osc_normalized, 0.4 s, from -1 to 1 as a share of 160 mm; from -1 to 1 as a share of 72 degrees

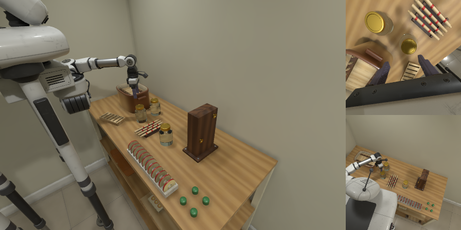R 628 111 1008, 0 2 -100, -71 -71 -1, 76. Base. Camera 73 -778 1456, 61 60 -53, 68 -73 -4

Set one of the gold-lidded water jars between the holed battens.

[-0.030, -0.113, -0.160, -0.003, 0.000, 0.013, -0.39, 0.000, 0.000, 0.000]
